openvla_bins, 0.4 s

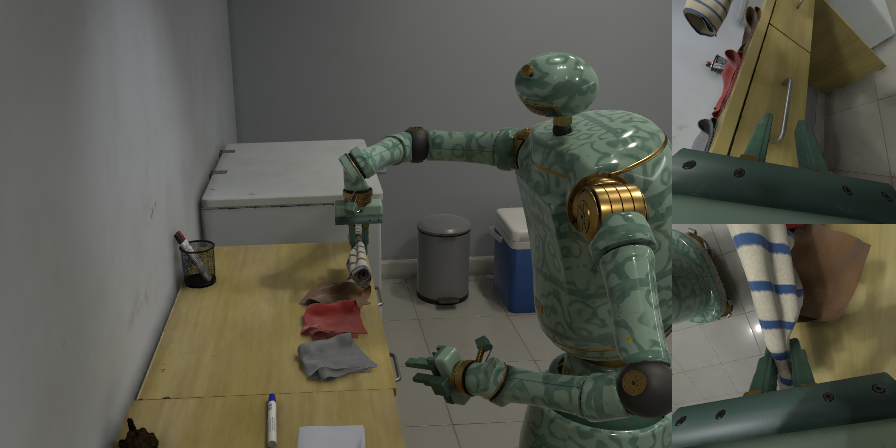R 56 62 1754, 3 94 34, -100 4 -1, 16. L 167 305 1523, -65 5 76, 42 86 30, 29. Base. Camera 1482, -3 -94 -33

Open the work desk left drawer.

128 128 128 128 128 128 23 128 132 131 132 128 135 67 128 128 128
